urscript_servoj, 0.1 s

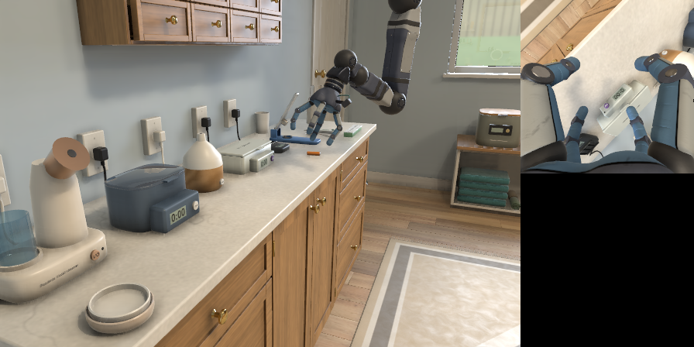R joints -56 -2 132 -1 -100 48, 210 309 129, 28 41 -87, 94 8 34, 107, tips 0 -61 147, 62 0 146, 0 61 147, -61 0 147. Torso joints 416. Base. Camera -183 1533 389, 41 -87 -29, -91 -42 -1
servoj([-0.9739, -0.0398, 2.3055, -0.0155, -1.7417, 0.8352])
rq_move(74)
set_thumb([0.000, -0.061, 0.147])
set_index([0.062, 0.000, 0.146])
set_middle([0.000, 0.061, 0.147])
set_ring([-0.061, 0.000, 0.147])
set_torso([0.416])
set_base([0.000, 0.000, 0.0000])

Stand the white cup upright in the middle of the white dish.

set_thumb([0.000, -0.062, 0.147])
set_middle([0.000, 0.062, 0.147])
set_base([-0.001, -0.057, 0.0000])
